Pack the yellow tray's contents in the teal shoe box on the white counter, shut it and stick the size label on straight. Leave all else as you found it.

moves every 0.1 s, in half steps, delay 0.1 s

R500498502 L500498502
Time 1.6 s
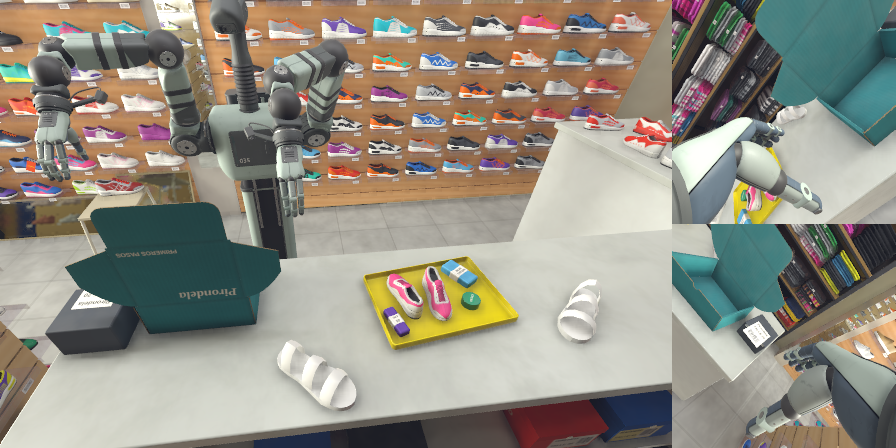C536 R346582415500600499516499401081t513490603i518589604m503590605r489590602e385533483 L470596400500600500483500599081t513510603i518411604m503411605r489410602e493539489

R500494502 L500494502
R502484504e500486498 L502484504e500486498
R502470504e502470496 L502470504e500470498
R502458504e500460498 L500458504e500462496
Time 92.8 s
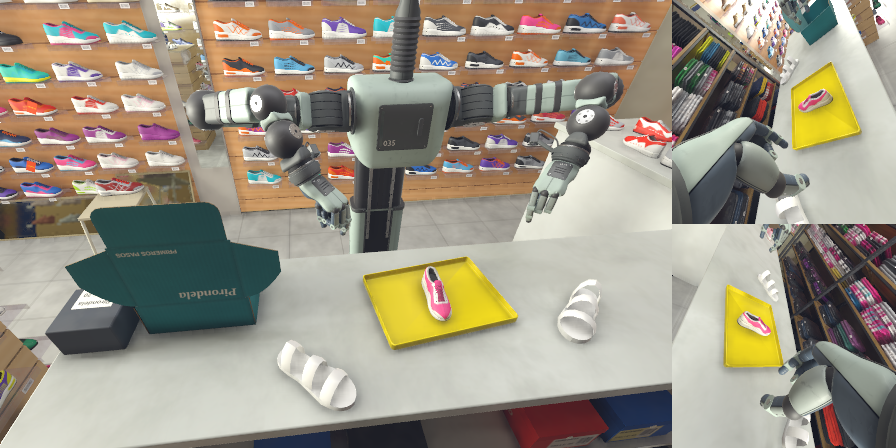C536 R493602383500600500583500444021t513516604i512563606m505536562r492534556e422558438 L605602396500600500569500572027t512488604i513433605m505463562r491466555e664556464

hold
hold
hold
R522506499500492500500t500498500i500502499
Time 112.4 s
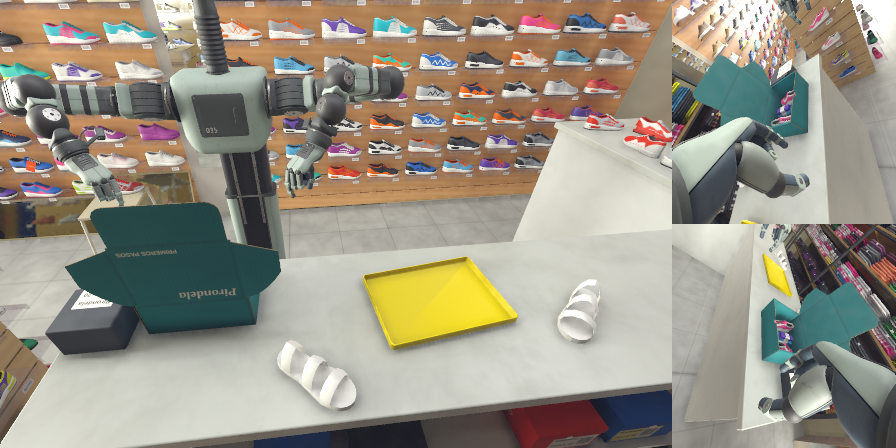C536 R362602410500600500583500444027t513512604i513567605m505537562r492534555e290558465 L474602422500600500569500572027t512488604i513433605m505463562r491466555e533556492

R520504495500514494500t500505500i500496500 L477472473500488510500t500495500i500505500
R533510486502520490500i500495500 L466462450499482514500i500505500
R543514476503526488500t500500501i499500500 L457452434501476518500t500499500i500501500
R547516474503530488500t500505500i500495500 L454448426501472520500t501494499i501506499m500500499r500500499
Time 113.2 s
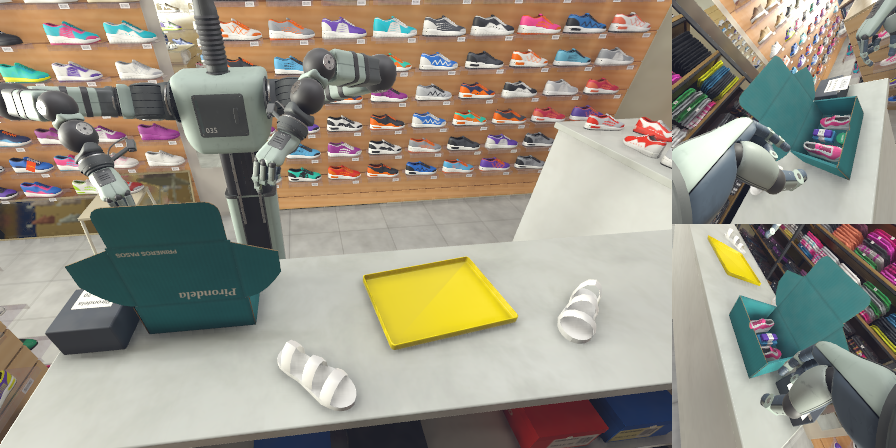C536 R380608401516599500556491418017t513519604i513560605m506537562r492534555e298556452 L456583395474597497539513591015t513480604i513442605m505464562r492466555e521545472

R547514478503528488500r500500501 L453448432499474520500e455486446
R547516476503528488500 L453448430499472520500i499496501m500500501r500500501
R547516476503530488500 L453450430501472520500
R547514478503530488500 L453448430499474520500
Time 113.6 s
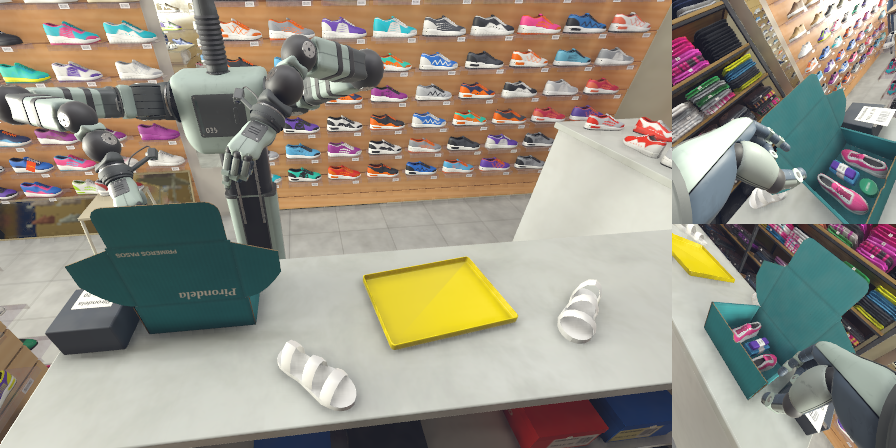C536 R392611394527596497533488406018t513518605i513560605m506537563r492534556e307556443 L444570376460591490514517598017t513481605i513439606m505463562r492466556e510540461

R547514478503528488500e550510456 L451450431499474518500
R545520480500524490500 L452456427499478516500
R539524480500518492500 L454468426499484512500
R533532482500510496500 L457488430500492506500
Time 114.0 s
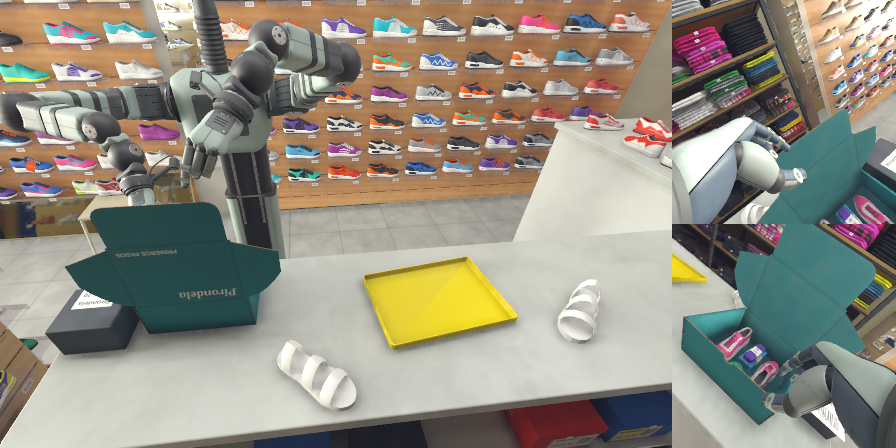C536 R402616389533594493516487402018t513518605i513560605m506537563r492534556e318558434 L434561359452586484498517598017t513481605i513440606m505463562r492466556e494536451

R525538485 L465506442
R512540493 L482528467498498502500
R504538500 L494542492
R504528506 L502536504
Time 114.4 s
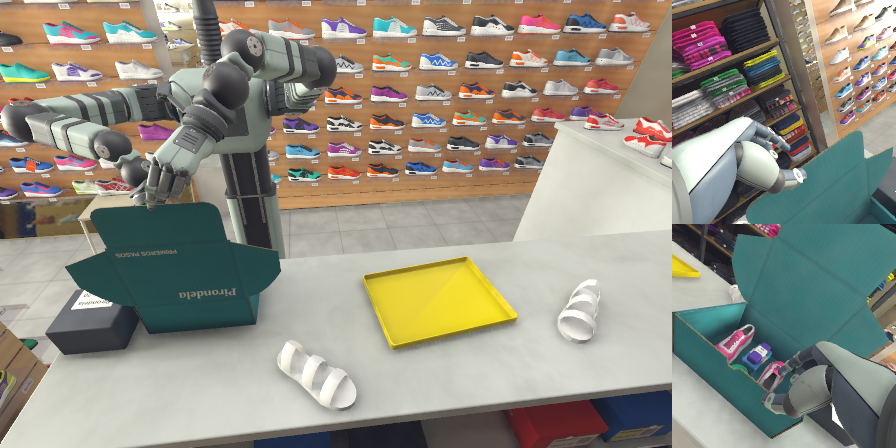C536 R404625387532594493516487402018t513518605i513560605m506537563r492534556e321562432 L430567352452586483497518598017t513481605i513440606m505463562r492466556e486539446

R504516506 L504522506
R500508504 L504510504
hold
hold
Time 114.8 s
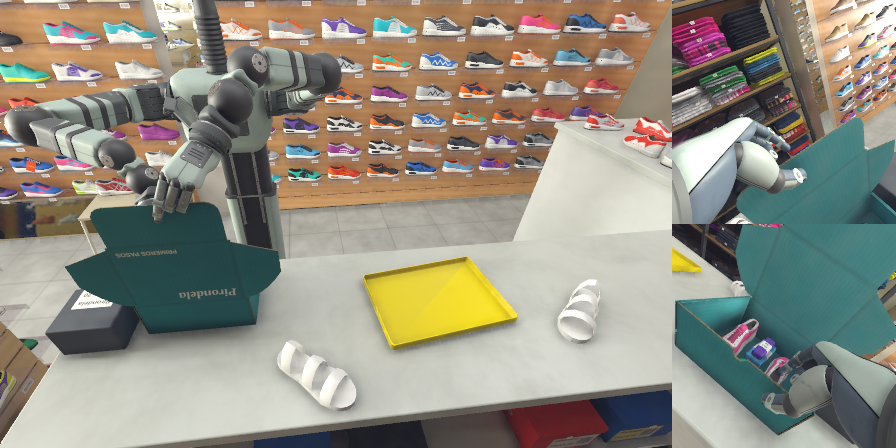C536 R404627387532594493516487402018t513518605i513560605m506537563r492534556e321564432 L430570353451586483497518598017t513481605i513440606m505463562r492466556e488541445

hold
R502498502
hold
L502498504
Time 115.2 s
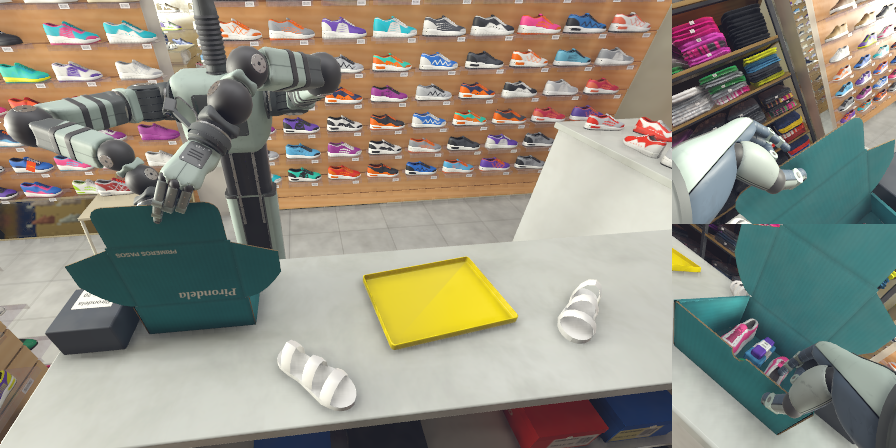C536 R404627387532594493516487402018t513518605i513560605m506537563r492534556e321564432 L430570353451586483497518598017t513481605i513440606m505463562r492466556e488541445

L502498504
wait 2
Rt500504500i500498500 Lt500496500i500504500
Rt500506500i500496500 Lt500494500i500506500
Li500506500
Rt500505500i500496500 Lt500495500i501506500
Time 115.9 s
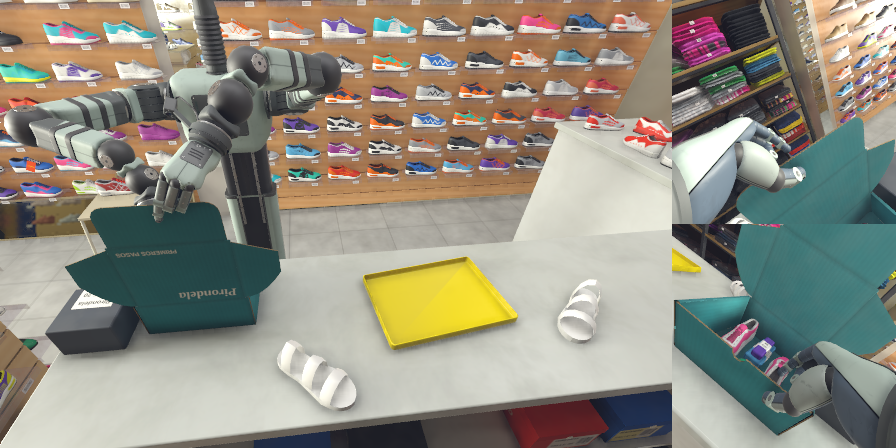C536 R404627387532594493516487402012t513522605i513558605m506537563r492534556e321564432 L430570353451586483497518598011t513477605i513444606m505463562r492466556e488540445

Rt500504500i500496500 Lt500496500i501506500
Rt500505500i500496500 Lt500495500i501506500
Rt500505499i500496500 Lt500495500i500506500
Rt500506499i500496500 Lt499495500i500506500
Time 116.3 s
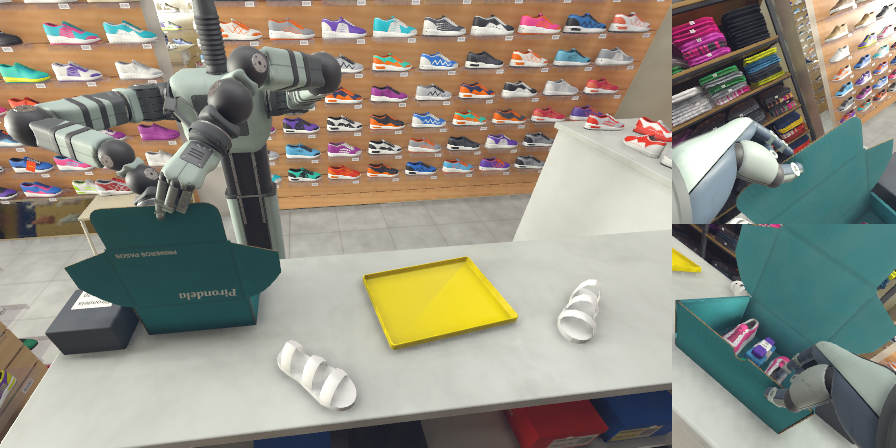C536 R404627387532594493516487402006t513527605i513553605m506537563r492534556e321564432 L430570353451586483497518598003t513472605i514451606m505463562r492466556e488540445

Rt500505500i500496500 Lt500495500i501506499
Ri501496500 Lt500495500i501505499
Rt500504500i501496500 Lt500496500i500502500
Rt500499500i501496500 Lt500495498i500505498
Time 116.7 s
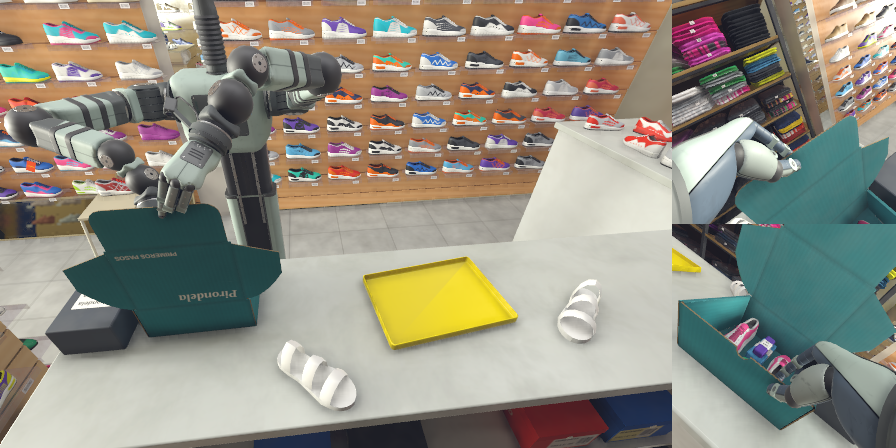C536 R404627387532594493516487402000t513532605i514548605m506537563r492534556e321564432 L430570353451586483497518598000t513467605i514455606m505463562r492466556e488540445

Ri500496500 Lt501492497i502511496m500500498r500500498
Ri500496500 L502500504t501488495i502513495m500500497
R500502502t500505499i500497499m500500499r500500499 Li502509496r500500497
R500508504t501510497i501494497m500500498r500500498 Lm500500497
